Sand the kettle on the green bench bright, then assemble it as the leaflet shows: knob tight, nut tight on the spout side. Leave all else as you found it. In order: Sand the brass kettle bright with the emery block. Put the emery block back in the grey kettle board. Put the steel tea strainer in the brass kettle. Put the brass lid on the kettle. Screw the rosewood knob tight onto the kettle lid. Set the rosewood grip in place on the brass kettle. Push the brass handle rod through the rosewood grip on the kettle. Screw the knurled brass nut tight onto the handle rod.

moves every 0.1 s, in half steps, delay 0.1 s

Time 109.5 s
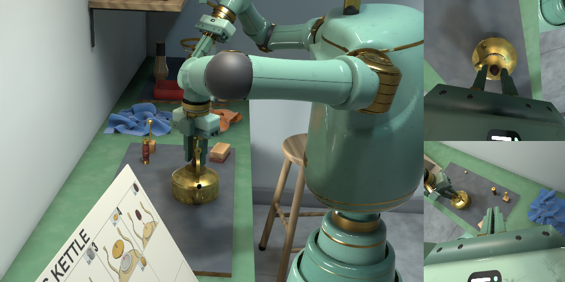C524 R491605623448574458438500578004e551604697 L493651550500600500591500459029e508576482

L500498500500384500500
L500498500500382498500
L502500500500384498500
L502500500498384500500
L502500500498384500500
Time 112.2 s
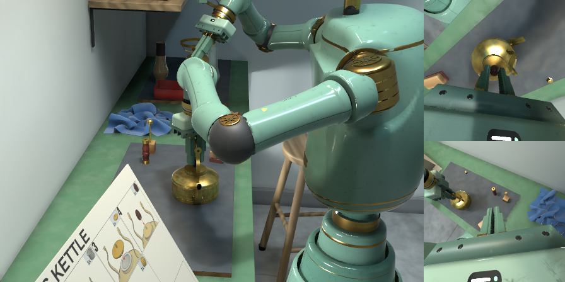C524 R491605623448574458438500578004e551604697 L493651550500600500414500448019e510603480

L502506500500618500500
L502506500500620500500
L502506500500618500500
L502506498500618500500
L502506498500618500500
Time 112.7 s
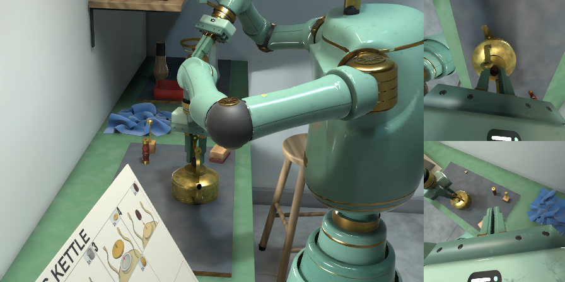C524 R491605623448574458438500578004e551604697 L493651550500600500414500552019e508594480

L502506498500620500500
L502506498500620500500
L502506498500618500500
L502506498500618500500
L502506498500620500500
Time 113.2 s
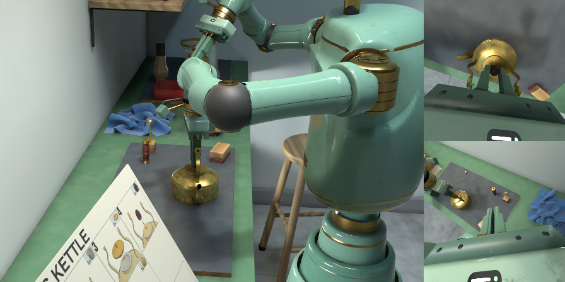C524 R491605623448574458438500578004e551604697 L493651550500600500508500600019e508587480

L502506498502620500500
L502506498502618500500
L502506498500618500500
L502506498500620500500
L502506498500620500500
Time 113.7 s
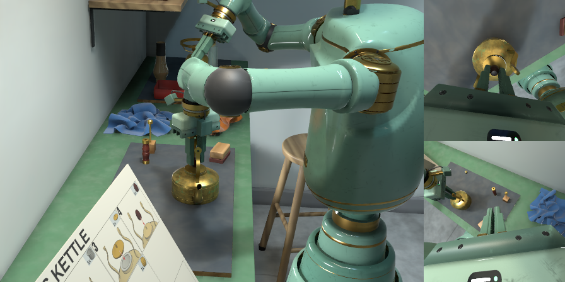C524 R491605623448574458438500578004e551604697 L493651550500600500593500538019e507580482

L502506498500618500500
L500506498500618500500
L500506498500620500500
L500506498500618502500
L500506498500620502500
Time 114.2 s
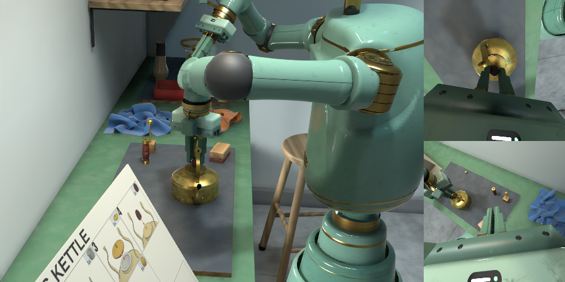C524 R491605623447574458438500578004e551604697 L493651550500600500575500434019e507574483

L500506498500620500500
L500506498500618500500
L500506498500618500500
L500506498500618502500
L500506498500620502500
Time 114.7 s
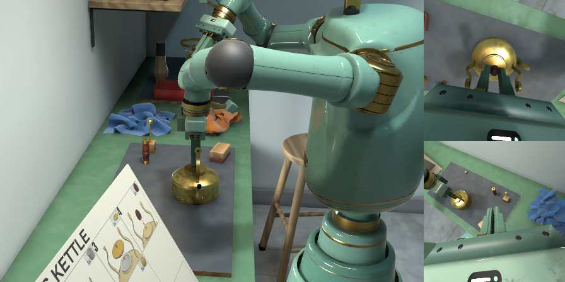C524 R491605623448574458438500578004e551604697 L493651550500600500474500403020e508569485

L500506498500592500500
L500506498500546500500
hold
hold
L500502498
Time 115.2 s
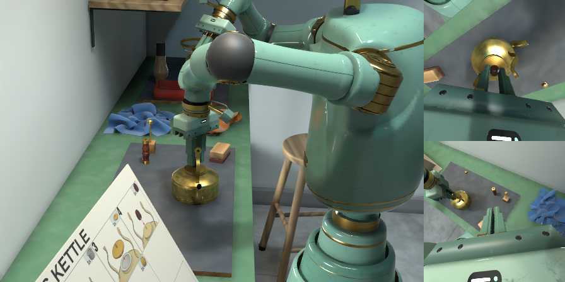C524 R491605623448574458438500578004e551604697 L493651550500600501429500430020e508568485

L500500498500500500515
L500500498500500500509
hold
hold
L502498502500492500500
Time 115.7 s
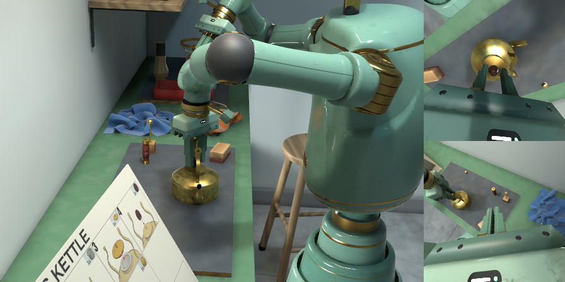C524 R491605623448574458438500578004e551604697 L493651550500600501429500430029e508568485

L502498500500452500500
L500500500500408500500
L500500500500386498500
L502500500500384498500
L502500500500384500500
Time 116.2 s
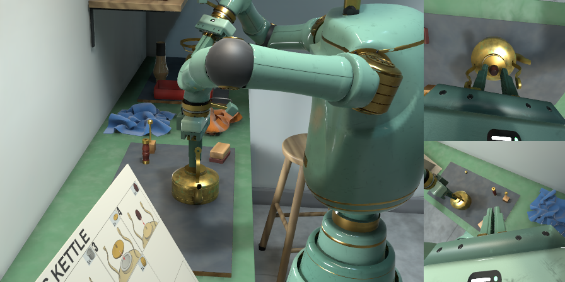C524 R491605623448574458438500578004e551604697 L493651550500600500490500401029e508570484

L502500500498384500500
L500498500500382500500
L500500500500384500500
L502500500500384500500
L502500500500384500500
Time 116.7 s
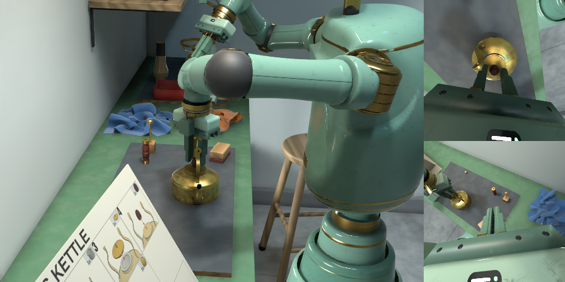C524 R491605623448574458438500578004e551604697 L493651550500600500589500455029e507576483

L500500500500384500500
L500500500500384498500
L500500500500384500500
L502500500500384500500
L502498500500384500500
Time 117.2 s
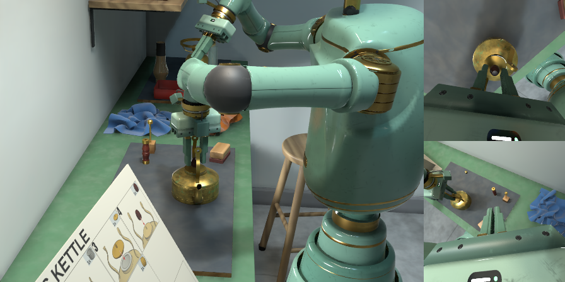C524 R491605623448574458438500578004e551604697 L493651550500600500581500559029e507582481

L500500500500384500500
L502500500500384500500
L502500500500384498500
L502500500498384498500
L500500500498382500500
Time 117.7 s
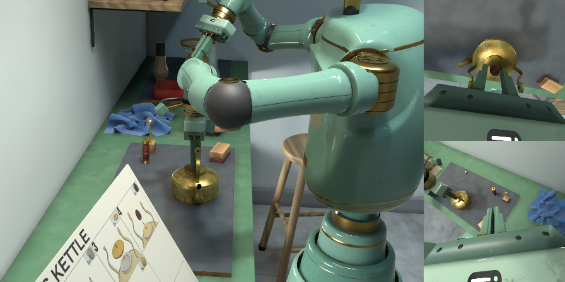C524 R491605623448574458438500578004e551604697 L493651550500600500485500599029e508589480

L500500500500384500500
L500500500500384500500
L502498500498384500500
L502498500498384498500
L500500500500384498500
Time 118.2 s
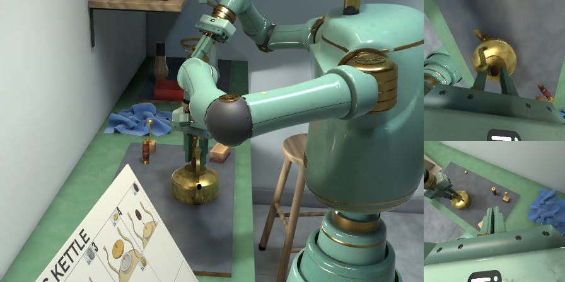C524 R491605623448574458438500578004e551604697 L493651550500600500409500542029e509595480

L500500500500384500500
L502500500500384500500
L502500500500392500471
L502500500500432500500
hold
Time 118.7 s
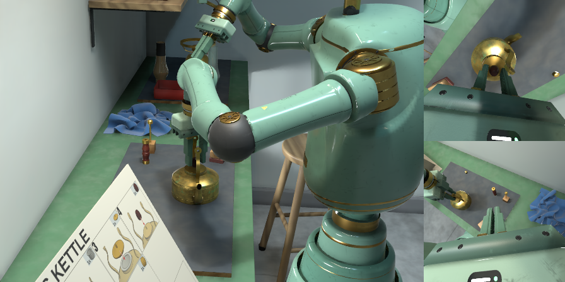C524 R491605623448574458438500578004e551604697 L493651550500600501417500444020e510604480

hold
hold
hold
L500504500500548500500
L500506500500598500500
L500506500500616500500
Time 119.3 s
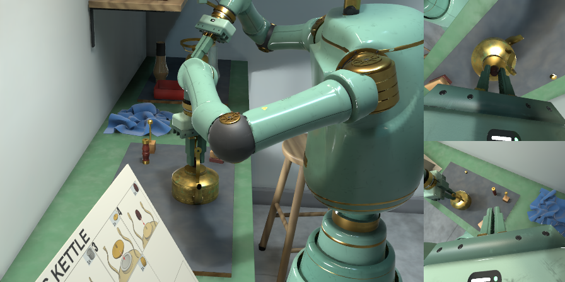C524 R491605623448574458438500578004e551604697 L493651550500600501408500461019e510602480

L500506500500618500500
L502506500500618500500
L502506500500620500500
L502506500500620500500
L502506500500620502500
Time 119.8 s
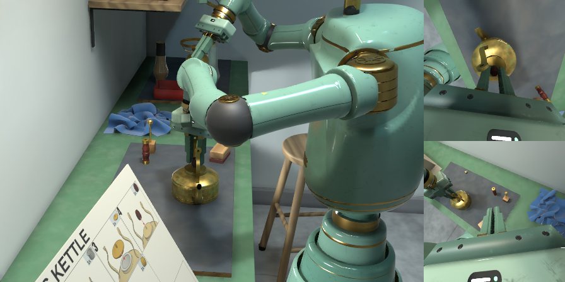C524 R491605623448574458438500578004e551604697 L493651550500600500424500565019e508593480

L502506500500618502500
L502506498500618500500
L502506498500620500500
L502506498500620500500
L502506498500620500500
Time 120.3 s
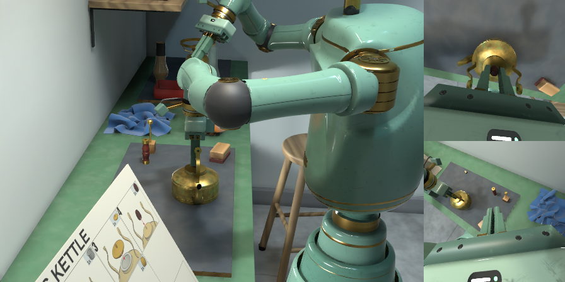C524 R491605623448574458438500578004e551604697 L493651551500600500524500597019e507585481

L502506498500618500500
L502506498500618500500
L502506498502620500500
L502506496500620500500
L502506496500618500500
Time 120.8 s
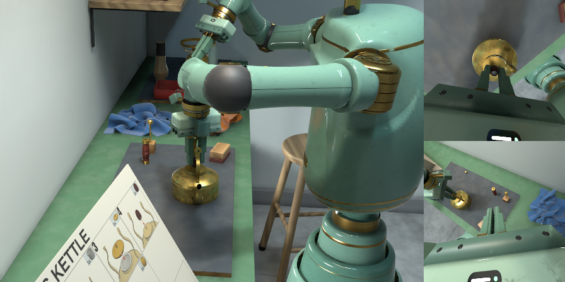C524 R491605623448574458438500578004e551604697 L493651551500600500598500521019e507579482

L500506498500618500500
L500506498500618500500
L500506498500618500500
L500506498500620502500
L498506498500620502500
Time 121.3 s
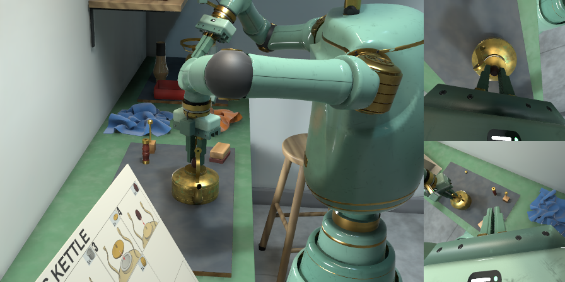C524 R491605623448574458438500578004e551604697 L493651550500600500563500423019e507573484

L498506498500620500500
L498506498500620500500
L498506498500618502500
L498506498502618502500
L498506498500612500500
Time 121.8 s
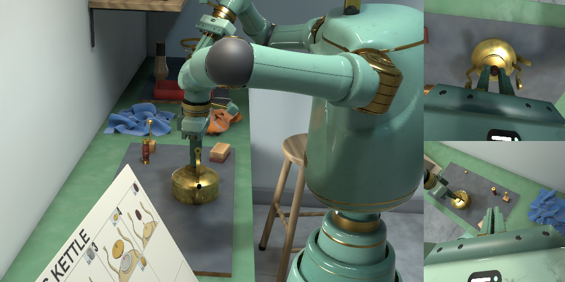C524 R491605623447574458438500578004e551604697 L493651550500600500459500409019e508569485

L500506500500570500500
L500506500500526500500
hold
hold
L500504500
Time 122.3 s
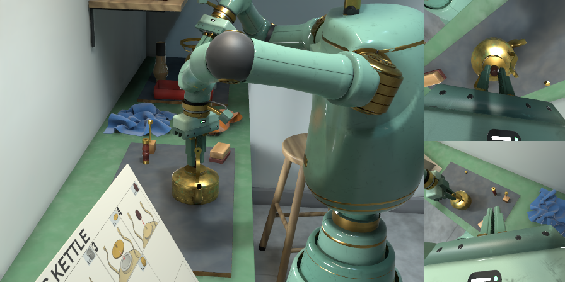C524 R491605623448574458438500578004e551604697 L493651550500600500425500434019e508568486

L500502500500500500514
L500500500500500500510
hold
hold
L500500500500492500500
L500500500500454500500
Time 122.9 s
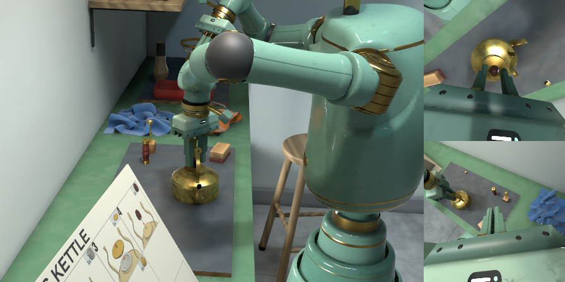C524 R491605623448574458438500578004e551604697 L493651550500600500426500433029e508568486

L500500500500414500500
L502498500500394500500
L502500500500390500500
L502500500500388500500
L500500500500388500500
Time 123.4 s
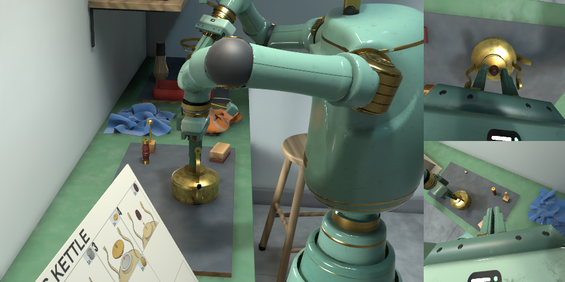C524 R491605623448574458438500578004e551604697 L493651550500600500501500400029e508571484

L500500498500390500500
L500498500500390500500
L502500500500390500500
L502500500500390500500
L502500500500390500500
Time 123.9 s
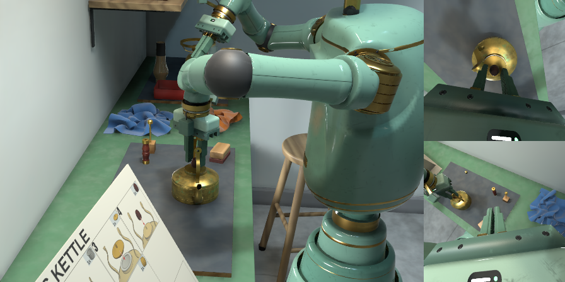C524 R491605623448574458438500578004e551604697 L493651550500600500587500451029e507576482

L500500500500398500500
L500500500500436500500
L500498500500478500500
hold
L502500500500500500471
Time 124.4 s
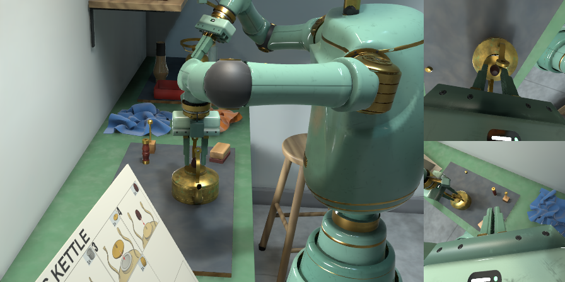C524 R491605623448574458438500578004e551604697 L493651550500600500600500508029e507579482

hold
hold
hold
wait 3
L502500500500508500500
L502506500500542500500
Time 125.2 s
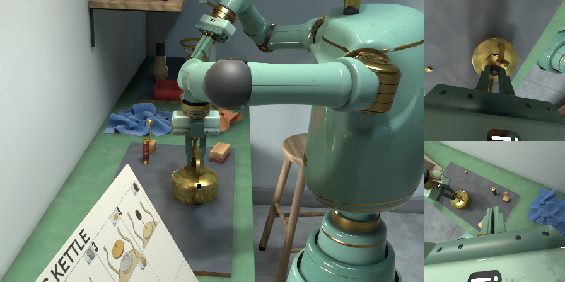C524 R491605623448574458438500578004e551604697 L493651550500600500600500506019e507579482

L500512500500580500500
L500516500500598500500
L500516500500600500500
L502516498500600500500
L502516498500602500500
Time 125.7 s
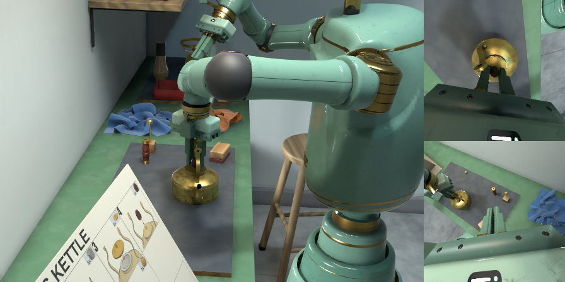C524 R491605623448574458438500578004e551604697 L493653550500600500571500430020e507575483

L502516498500604500500
L500516498500602500500
L500516498500600500500
L502516498500602500500
L502520498500602500500
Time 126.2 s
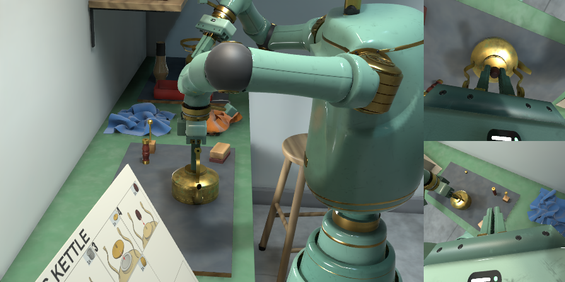C524 R491605623447574458438500578004e551604697 L493654551500600500484500401019e507571485

L500520498500594500500
L500520496500560500500
L502520496500524500500
L502520496
hold
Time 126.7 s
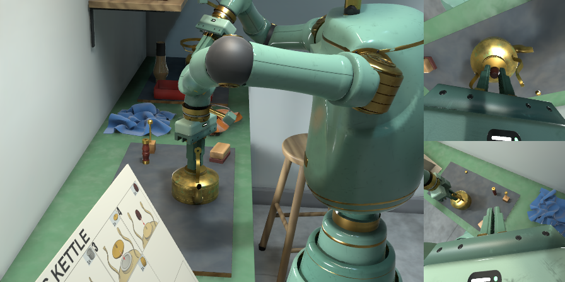C524 R491605623447574458438500578004e551604697 L493654551499600501442500418019e507570486

L498500498500500500500
L500504498
L502506498500500498515
L504506498498500498510
hold
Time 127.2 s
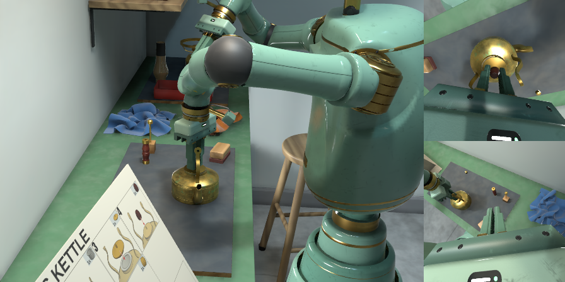C524 R491605623447574458438500578004e551604697 L493654551500600500442500418019e507569486

hold
hold
hold
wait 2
R492512497502502498504 L502490498
R479526492503504494512 L500470498502500500505
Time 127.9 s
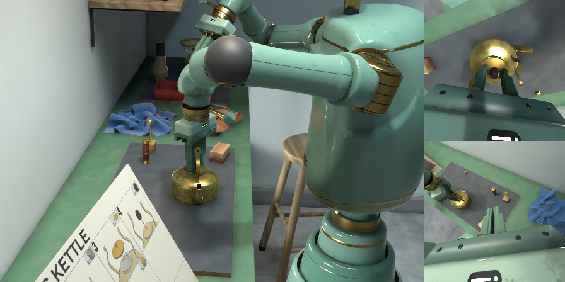C524 R491605623448574458438500579004e551604697 L493654550500600500442500418029e507570486

R462546486507508489500 L498444500504490500500
R448564484510512485510 L500422502508476499508
R440574483512514482500 L499408506512466499500
R437578481514516482512 L493404509514460496504
R439578481514518482500 L480422520517444492500
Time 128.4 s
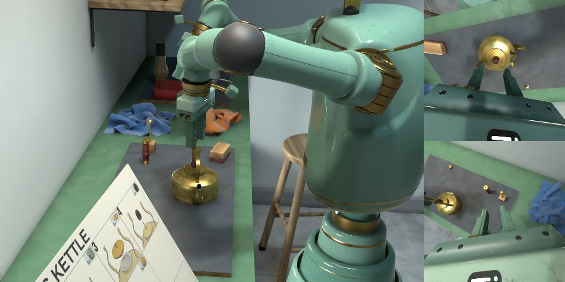C524 R477621619455584469446502584037e542607690 L492635551500600507459507409046e511562481

R444574482514518482504 L467448532522430485500
R450562486511512487500e461500458 L455482542526420481500
R460550489507508491500e475492475 L445508549528416479500
R475538491e486498484 L440524553529416476500
R483530494 L438528556529414474500
